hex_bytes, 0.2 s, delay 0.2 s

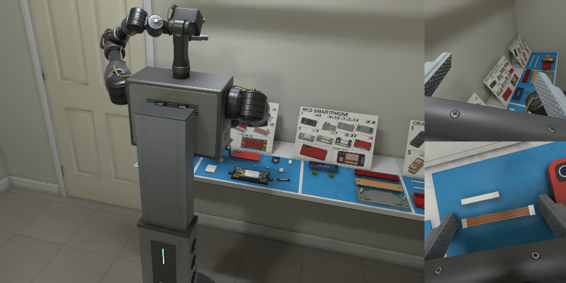R 73 1018 1786, 13 86 50, 97 0 -26, 107. L -29 298 1600, 98 7 20, 15 42 -89, 110. Base. Camera 1033, 1 47 88, 100 -3 0

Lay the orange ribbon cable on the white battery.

800800800800800800230800800800800800800000800800800
